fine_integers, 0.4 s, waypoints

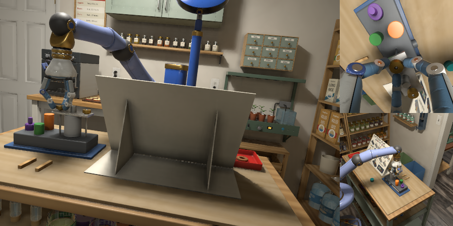R 628 -10 158, 0 0 -100, -83 55 0, 29, tips 0 -22 147, 19 11 146, -19 12 146. Base. Camera 1144 658 313, -87 -45 -18, -47 88 11
62835,-1049,15784,14871,-27652,6,2858,0,-2209,14659,1938,1140,14632,-1903,1165,14615,0,0,0

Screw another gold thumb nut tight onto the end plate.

62916,-1074,15613,15531,-27302,46,2354,0,-1809,14659,1639,990,14632,-1703,1015,14615,-2,-7,-4
